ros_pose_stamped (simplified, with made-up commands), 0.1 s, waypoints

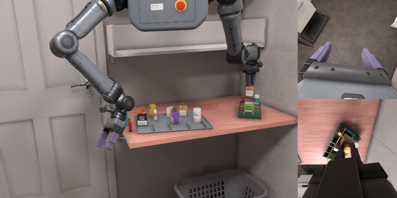R 529 -455 166, 0 0 -100, 56 -83 0, 23. L -204 271 53, -59 33 -74, 70 67 -26, 94. Base. Camera -1236 -111 536, 95 17 -25, 16 -99 -4
right_pose: {position: {x: 0.5291, y: -0.4552, z: 0.1658}, orientation: {x: -0.957, y: -0.291, z: 0.000, w: 0.002}}
right_gripper: {position: 0.0234}
left_pose: {position: {x: -0.2041, y: 0.2708, z: 0.0530}, orientation: {x: -0.406, y: -0.839, z: -0.023, w: 0.362}}
left_gripper: {position: 0.0940}
base: {forward: 0.0000, left: 0.0000, turn_left: 0.000}

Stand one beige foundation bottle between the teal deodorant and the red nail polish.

right_pose: {position: {x: 0.5290, y: -0.4554, z: 0.1335}, orientation: {x: -0.956, y: -0.292, z: -0.004, w: 0.001}}
right_gripper: {position: 0.0211}
left_pose: {position: {x: -0.2047, y: 0.2714, z: 0.0529}, orientation: {x: -0.405, y: -0.841, z: -0.023, w: 0.358}}
base: {forward: -0.0002, left: 0.0002, turn_left: 0.000}
